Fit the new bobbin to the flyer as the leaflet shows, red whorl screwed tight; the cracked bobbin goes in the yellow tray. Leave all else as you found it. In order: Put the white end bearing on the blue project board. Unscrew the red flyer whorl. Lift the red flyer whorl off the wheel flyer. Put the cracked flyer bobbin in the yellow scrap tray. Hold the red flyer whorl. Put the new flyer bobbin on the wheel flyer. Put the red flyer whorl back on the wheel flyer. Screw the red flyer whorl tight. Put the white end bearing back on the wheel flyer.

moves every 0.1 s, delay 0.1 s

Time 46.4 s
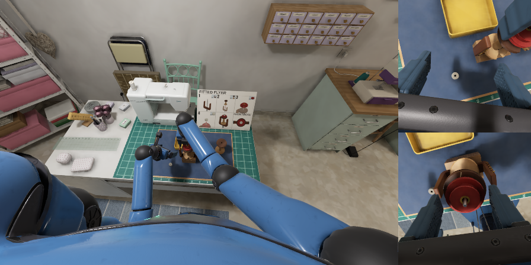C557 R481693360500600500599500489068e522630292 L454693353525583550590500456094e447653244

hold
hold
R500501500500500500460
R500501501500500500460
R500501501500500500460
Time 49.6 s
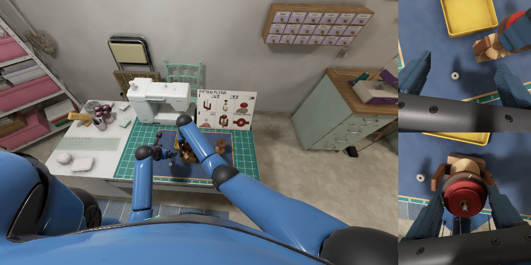C557 R481695360500600500596500529066e522630292 L454693353525583550590500456094e447653244

R500501500500543500500
R500501500501552500500
R500501500501554500500
R500501500500554500500
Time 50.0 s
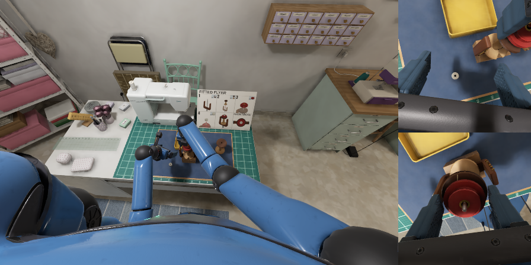C557 R481695360500600501594500465066e522631291 L454693353525583550590500456094e447653244

R500501500500554500500
R500501501500554500500
R500501500500554500500
R500501500500554500500
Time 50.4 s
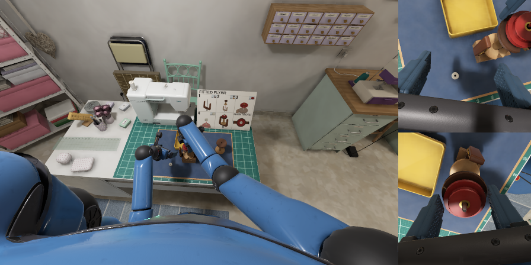C557 R481695360500600501537500407066e522631291 L454693353525583550590500456094e447653244

R500501500500554500500
R500501500500554500500
R500501500500550500460
R500501500500531500460
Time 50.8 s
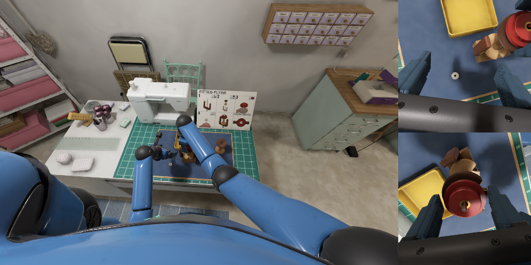C557 R481695360501600500457500410066e522630291 L454693353525583550590500456094e447653244

R500501500500511500460
R500501500500502500460
R500501500500500500490
R500501500500500500490
R500501500500500500490
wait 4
R499501500500477500500
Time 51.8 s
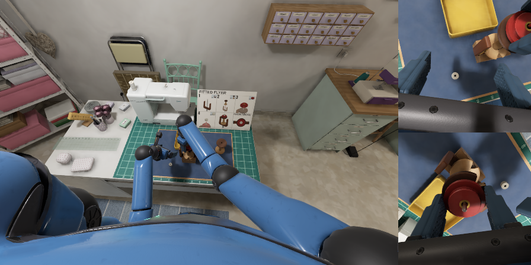C557 R481695360501600500441500419057e522630292 L454693353525583550590500456094e447653244

R499501500500453500500
R500501500500446500500
R500500500500446500500
R500500500500446500500
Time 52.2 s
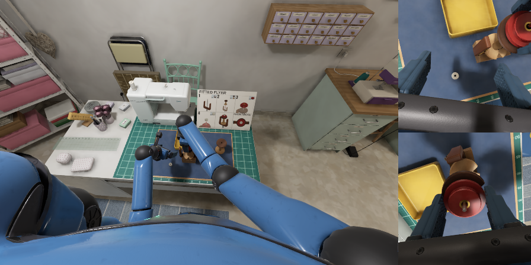C557 R481695360500600500493500400057e522630291 L454693353525583550590500456094e447653244

R500501500500446500500
R500501500500446500500
R500500500500446500500
R500500500500446500500
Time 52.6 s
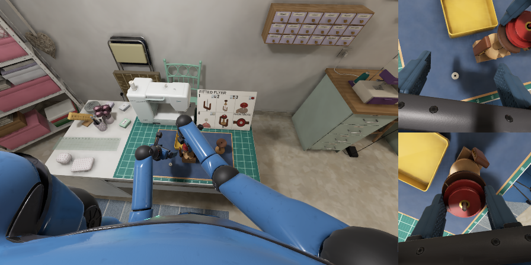C557 R481695360500600500569500428057e522631291 L454693353525583550590500456094e447653244

R500501500500446500500
R500501500500446500500
R500500500500450500500
R500498500500469500500
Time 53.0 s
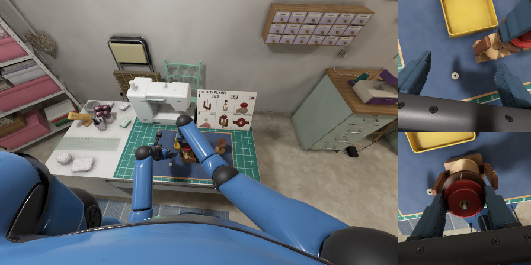C557 R481694360500600500600500503057e522631291 L454693353525583550590500456094e447653244

R500497500
hold
R500500500500500500500
hold
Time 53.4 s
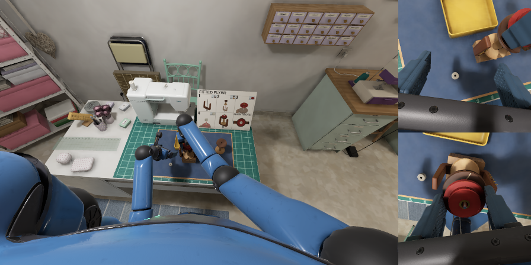C557 R481693360500600500595500530057e522631291 L454693353525583550590500456094e447653244

hold
R500493500
R500485500
R500482500
R502482499 L502501500
